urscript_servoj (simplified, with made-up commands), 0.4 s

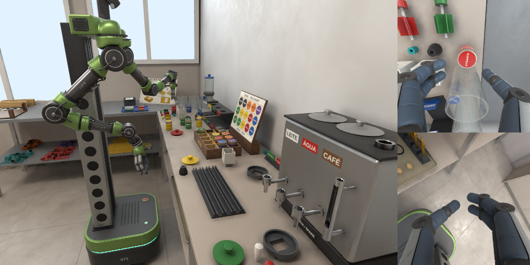R joints -4 -56 130 -3 -49 115, 175 -303 741, 14 -61 -78, -50 -72 48, 12, tips 0 -15 146, 12 14 147, -12 14 147. L joints 50 41 70 -20 -76 -150, 479 761 924, 0 -1 -100, 15 99 -1, 61, tips 0 40 146, 12 -38 146, -12 -38 146. Torso joints 577. Base. Camera 202 -1442 1358, 22 92 -34, 97 -23 0
right: servoj([-0.0741, -0.9803, 2.2733, -0.0444, -0.8540, 1.9985])
right: rq_move(230)
right: set_thumb([0.000, -0.015, 0.146])
right: set_index([0.012, 0.014, 0.147])
right: set_middle([-0.012, 0.014, 0.147])
left: servoj([0.8813, 0.7210, 1.2150, -0.3432, -1.3314, -2.6253])
left: rq_move(131)
left: set_thumb([0.000, 0.040, 0.146])
left: set_index([0.012, -0.038, 0.146])
left: set_middle([-0.012, -0.038, 0.146])
set_torso([0.577])
set_base([0.000, 0.000, 0.0000])

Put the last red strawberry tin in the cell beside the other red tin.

right: servoj([-0.0732, -0.9801, 2.2730, -0.0441, -0.8541, 1.9980])
right: rq_move(231)
right: set_thumb([0.000, -0.015, 0.145])
right: set_index([0.012, 0.013, 0.147])
left: servoj([0.8883, 0.7221, 1.1170, -0.3634, -1.2338, -2.5780])
left: set_index([0.012, -0.039, 0.146])
left: set_middle([-0.012, -0.039, 0.147])
set_base([0.000, 0.000, 0.0001])
